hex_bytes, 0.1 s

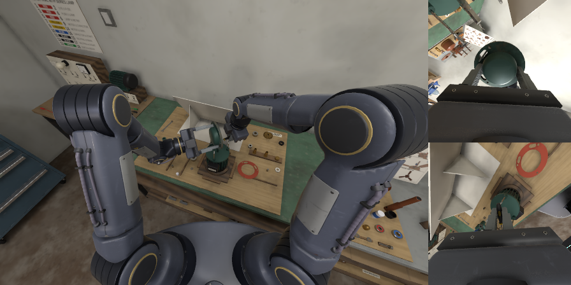R 73 524 446, -12 96 27, 33 30 -90, 11. L -5 484 412, 94 1 35, -24 -71 67, 75. Base. Head 0 52. Camera 792, 0 78 62, 100 0 0

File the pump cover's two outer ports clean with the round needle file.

7D08067FE800800800FFF8058018167F87FB78E688800800800800800
